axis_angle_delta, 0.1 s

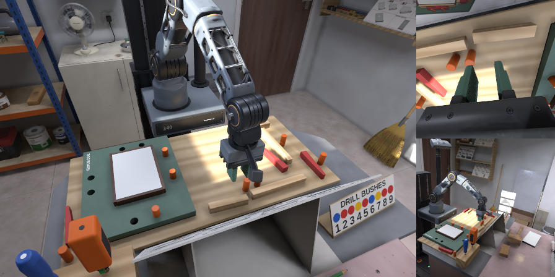R 553 65 953, 0 0 -100, 0 -100 0, 30. Base. Camera 932 -168 1420, -72 28 -63, 35 94 1

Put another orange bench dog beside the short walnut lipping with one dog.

position: -0.1 2.8 -1.4; rotation: 0.97 0.25 0.05 0.3
base: 0.0 0.0 0.0
